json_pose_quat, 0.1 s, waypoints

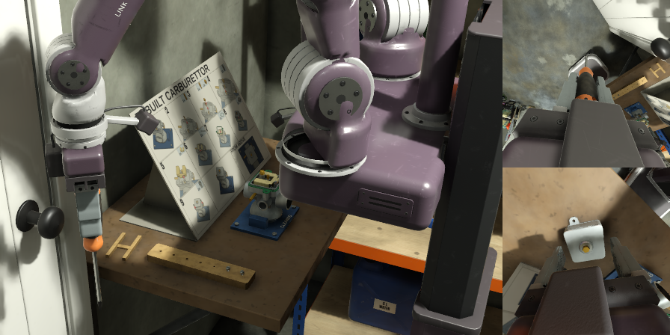R 244 -360 51, -1 0 -100, -71 71 1, 79. L 321 390 322, -1 0 -100, 61 -79 0, 32. Base. Camera -191 1050 852, 34 -81 -48, -92 -40 3
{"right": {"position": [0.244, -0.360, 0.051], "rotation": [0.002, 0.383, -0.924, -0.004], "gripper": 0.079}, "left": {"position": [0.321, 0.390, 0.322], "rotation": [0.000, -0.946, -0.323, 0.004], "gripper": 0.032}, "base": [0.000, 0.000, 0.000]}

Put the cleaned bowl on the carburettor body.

{"right": {"position": [0.243, -0.360, 0.039], "rotation": [-0.001, 0.387, -0.922, -0.004], "gripper": 0.075}, "left": {"rotation": [-0.001, -0.947, -0.322, 0.005], "gripper": 0.023}}
